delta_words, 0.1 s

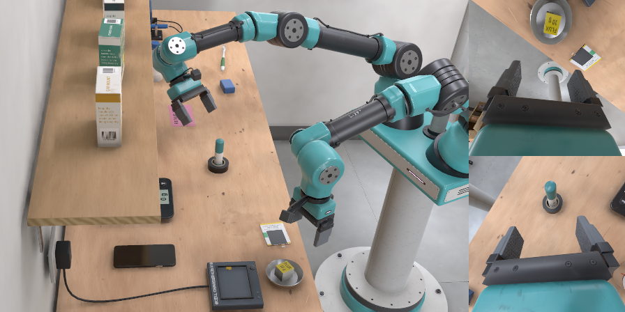R -17 1067 1658, 55 68 -49, -67 0 -75, 94. L 263 1063 1184, -1 100 0, -58 0 81, 83. Camera 1200, 5 59 81, 100 -8 0

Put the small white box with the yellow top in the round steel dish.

done
